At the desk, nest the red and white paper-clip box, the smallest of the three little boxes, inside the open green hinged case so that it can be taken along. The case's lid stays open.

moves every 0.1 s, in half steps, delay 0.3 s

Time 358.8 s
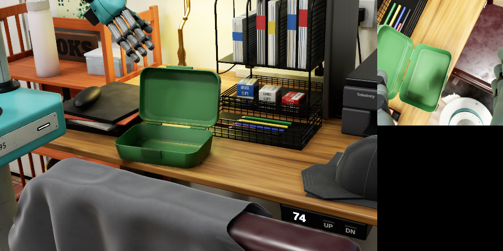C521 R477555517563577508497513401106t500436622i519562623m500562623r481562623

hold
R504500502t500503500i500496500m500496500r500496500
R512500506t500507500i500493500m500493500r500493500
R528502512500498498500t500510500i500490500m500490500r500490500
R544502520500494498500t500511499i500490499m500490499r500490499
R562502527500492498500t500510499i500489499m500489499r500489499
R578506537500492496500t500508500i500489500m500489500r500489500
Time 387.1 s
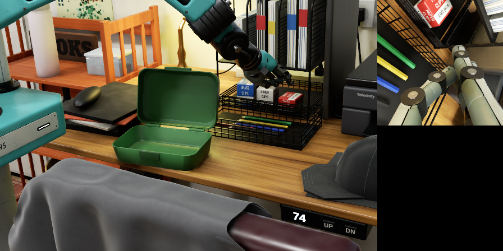C521 R551602571555565551568429517037t500493627i519531632m500544630r481535632

Ri500512494m500504499
Rt500491496i500510495
R500500500502502502500t500500499i500505495m500495500r500498499
R500502502504504504500t500506500i500499496m500490501r500494500
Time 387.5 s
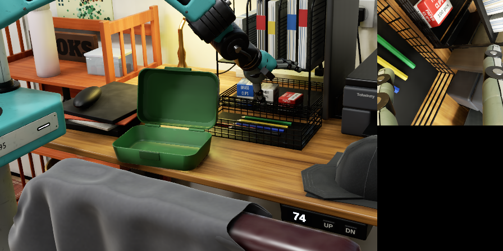C521 R551602571555565551568429517106t500437623i519555628m500566622r481561624

R502504506510506508500t500510500i500494497m500488500r500491500
R504506510516508514500t500511500i500494498m500491499r500490500
R504506510522510518500t500510500i500493499m500491499r500489500
R504506512524514518500t500508500i500491500m500491500r500489500
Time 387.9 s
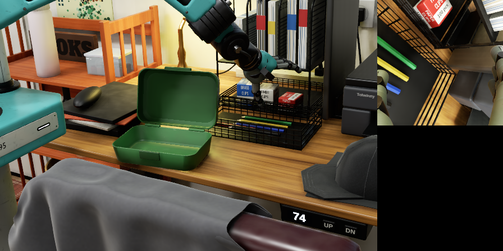C521 R552602572555565553571431512101t500441622i519554624m500557624r481556623

R504508512524514520500t500507500i500490500m500489500r500489500
R504508512526514520500t500507500i500489500m500488500r500489500
R504508512526514520500t500507500i500489500m500489500r500491500
R502508514524514520500t500507500i500496500m500496500r500496500
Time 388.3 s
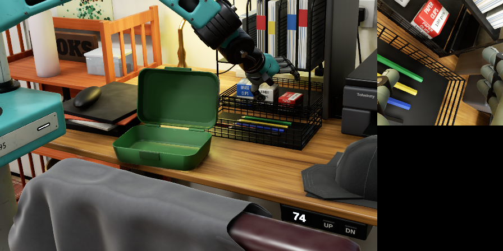C521 R552604574551563559581441494080t500451622i519545624m500546623r481543623

R502506514524514520500t500508500i500496500m500496500r500497500
R502506514526514520500t500509500i500497500m500497500r500498500
R502508516526514520500t500503500i500496500m500496500r500496500
R504508518526514518500t500499500i500499500m500499500r500499500
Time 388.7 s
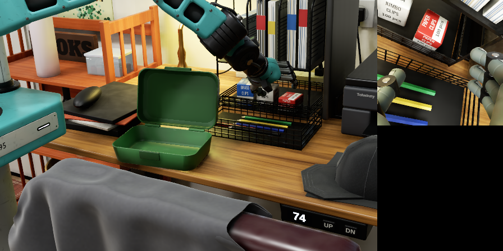C521 R553605577548559565587457474065t500457622i519537624m500537623r481536623

R510516524520512516500t500500499i500499500m500499500
R518530536514508512500t500503500
R522536544508504506500t500505499i500497499m500497499r500497499
R524536540t500515498i500492499m500492499r500492499
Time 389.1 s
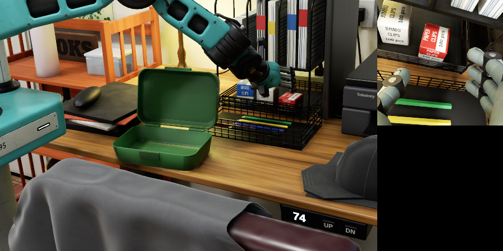C521 R554607582548553570588476459059t500460622i519534624m500534623r481534623

R520528530t500502500i500501500m500501500r500501500
R512518522m500502500r500503500
R506510510
Ri500502500m500502500r500502500
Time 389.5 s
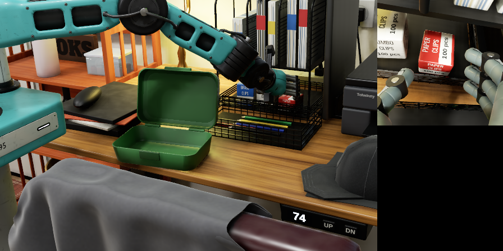C521 R559615590547552571588480457046t500469621i519530623m500530623r481530623

R500500500
hold
hold
R502504504
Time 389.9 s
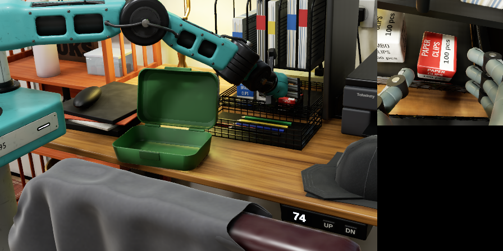C521 R560616592547552571588480456054t500465622i519534623m500534623r481534623

R506508508
R508512514502500500500
R508516518502500502500
R508518518
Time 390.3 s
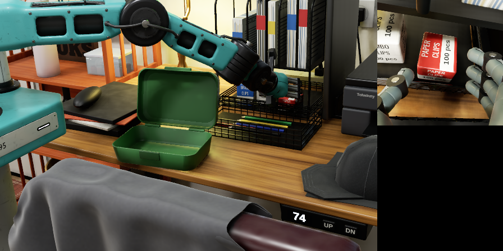C521 R560617592548552571588479456054t500465622i519534623m500534623r481534623

R508516516
R508512512
R506508508
hold
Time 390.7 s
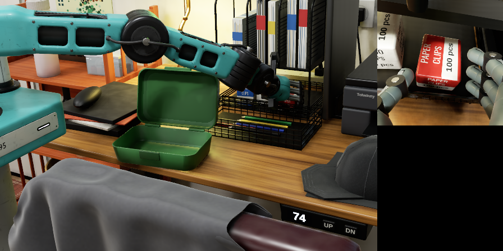C521 R562620596547552571588481456054t500465622i519534623m500534623r481534623

R500502502
hold
Rt500503500i500497500m500496500r500496500
Rt500507500i500493500m500493500r500493500
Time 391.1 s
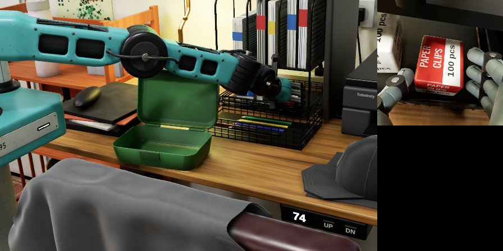C521 R563621597547552571588481456054t500465622i519534623m500534623r481534623

Rt500510500i500490500m500490500r500490500
Rt500506499i500497500m500497500r500497500
Rt500515497i500495499m500492499r500495499
Rt500524492i500492497m500486497r500491497
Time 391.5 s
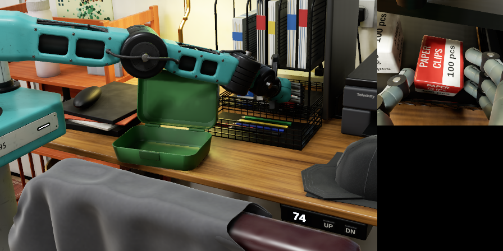C521 R563621597547552571588481456048t500468622i519529623m500531623r481529623

R500496500t500525492i500490498m500484497r500489498
R500488500t500526491i500489497m500480495r500484496
R500476498t500524492m500478495r500482496
R498462496i500495499m500480496r500478495
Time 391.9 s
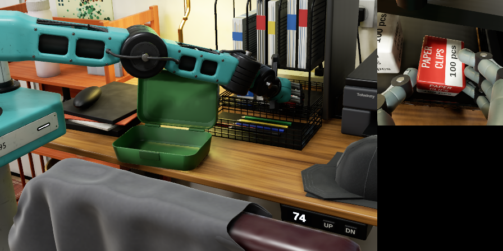C521 R563621597547552571588480456045t500472621i519521621m500532623r481529623

R492454484
R480454466
R470456450
R461458444
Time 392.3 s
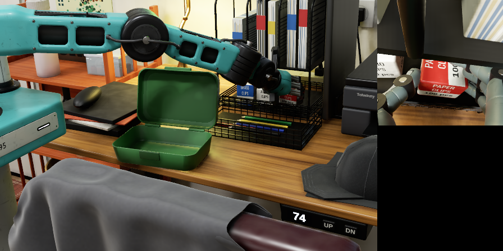C521 R562614596547552571588480456040t500474621i519514620m500529623r481530623

R463468444
R468476450t500521493i500501500m500482496r500480495
R476486462
R486490476
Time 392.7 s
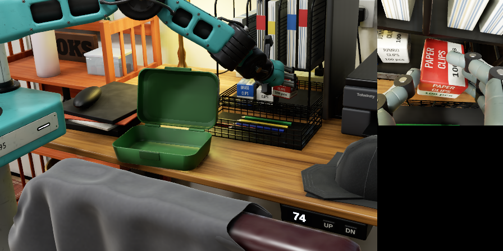C521 R555605584548552571588480456040t500474621i519513620m500529623r481530623

R494496486t500520494m500483496
hold
hold
hold
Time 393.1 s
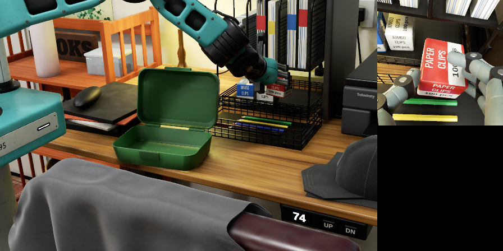C521 R551602578547552571588480456040t500474621i519514620m500529623r481530623

R498496492
R494492482
R490486468
R486482452498500500500
R479476434496500500500
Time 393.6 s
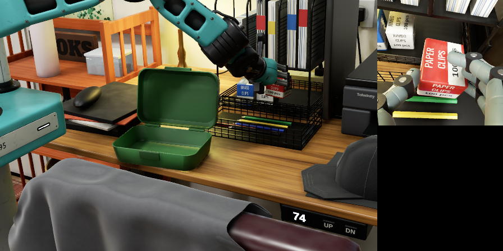C521 R551602577547552571588480456040t500474621i519514620m500529623r481530623

R473470420494498500500
R465470414494498500500
R459472410494500498500
R451474412494498498500
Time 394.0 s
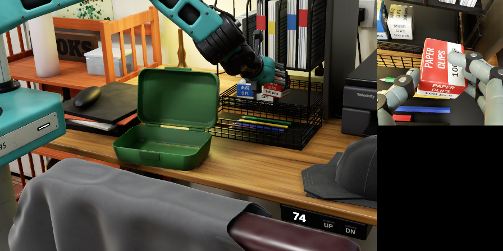C521 R547597565547553570588479457040t500474621i519514620m500529623r481530623

R445478415494498500500
R433486423494498500500
R423496433494498500500
R414510451
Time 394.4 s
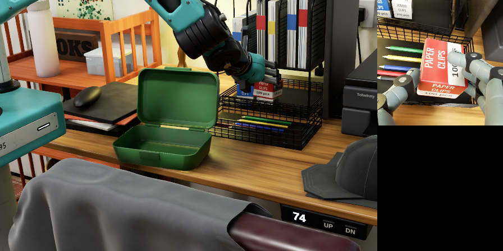C521 R537591545547556568588476459040t500474621i519514620m500529623r481530623

R406522469498500500500
R406530483496500500500
R406536491
R410540497
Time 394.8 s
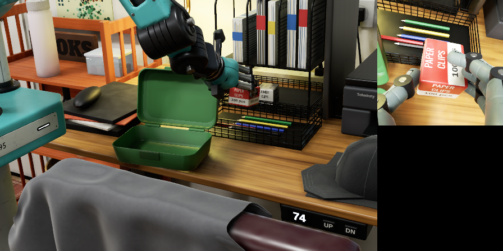C521 R519592532547558567588475460040t500474621i519514620m500529623r481529623

R416544503498498500500
R424550513
R432554519498500500500
R440556525
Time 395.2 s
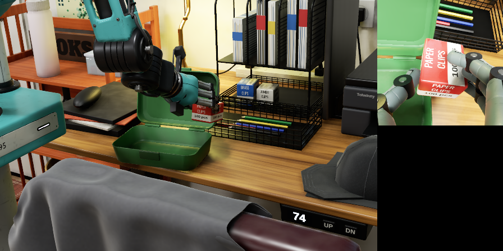C521 R499600530547559565588474460040t500474621i519514620m500529623r481529623

R450556524498500502500
R464552516
R478546506
R490534498
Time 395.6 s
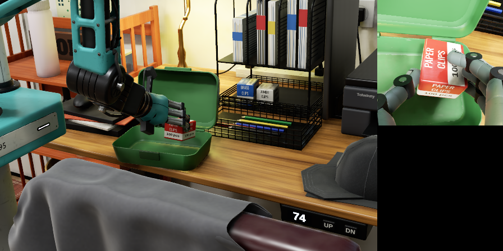C521 R484612535547560565588473461040t500474621i519514620m500529624r481529623

R496522496
Rt500521494m500481495r500480495
R500506500
hold
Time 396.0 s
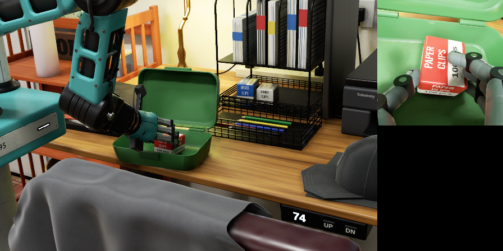C521 R480620536547560565588473461041t500474621i519514620m500530623r481529623

Rt500522493i500499500m500480495r500479494
R500506500498500502500t500517496m500485497r500484497
Rt500506499i500499500m500495499r500495499
Rt500499500i500501500m500501500r500501500
R500504500500500502500i500502500
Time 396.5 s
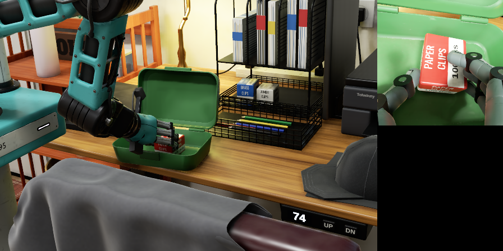C521 R480621536547560565588473461041t500474621i519514620m500530623r481529623

Rt500499500m500501500
Rt500499500i500502500r500500499
Rt500497500i500504501m500503501r500502500
R500504500t500492500i500511502m500508501r500506500
Ri500515502m500508501r500506500
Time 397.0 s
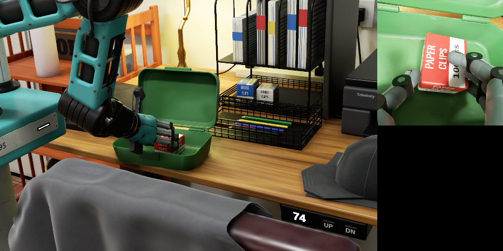C521 R480621536547560564588472461044t500472621i519515620m500531622r481532624

Ri500514502m500507501
Ri500510501m500504500r500502499
Ri500506501
Rt500497501i500506501m500503500r500503500
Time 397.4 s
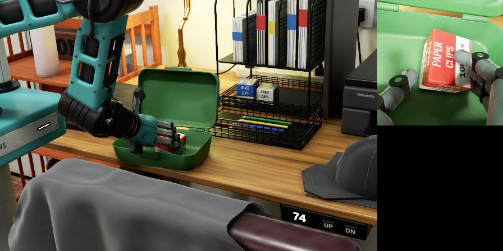C521 R480621536547560564588473461057t500466621i519526622m500539623r481538623

R500492500t500495501i500506500m500505500r500504500
R498482496i500505500r500502500
R496466492t500497500m500501500r500499500
R496448488m500497500
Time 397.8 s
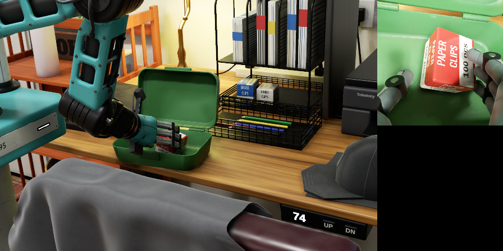C521 R480621536547561564588473461064t500464622i519535624m500542623r481541623

R498430480m500495500r500497501
R502418472m500495500r500497500
R506416468m500496500r500498500
R508418468
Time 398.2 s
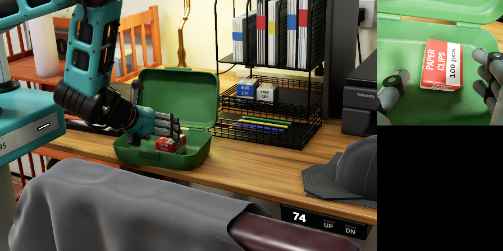C521 R479612533547561564588473461069t500460622i519538623m500544623r481541623

R506430470
R506444478
R504462484
R502478490
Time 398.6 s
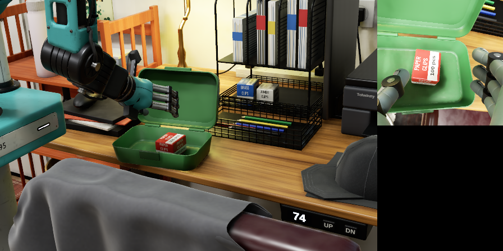C521 R480594526547561564588473461065t500460622i519538623m500540623r481539623

R502490496
hold
hold
hold
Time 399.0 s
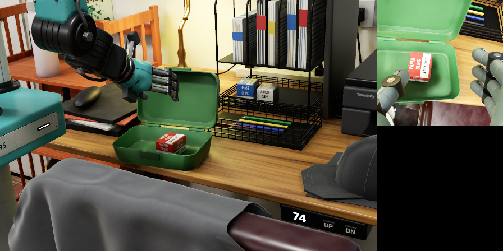C521 R481586523547561564588473461064t500460622i519538623m500539623r481539623

hold
hold
hold
hold
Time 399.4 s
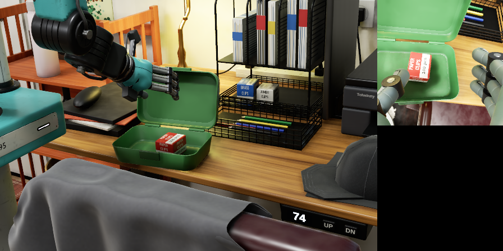C521 R481586523547561564588473461064t500460622i519538623m500539623r481539623

hold
hold
hold
hold
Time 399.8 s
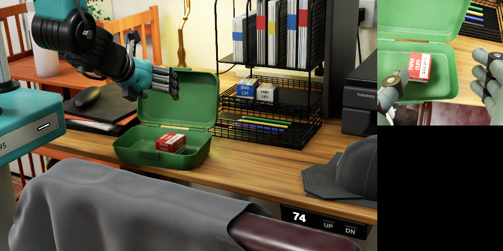C521 R481586523547561564588473461064t500460622i519538623m500539623r481539623

done
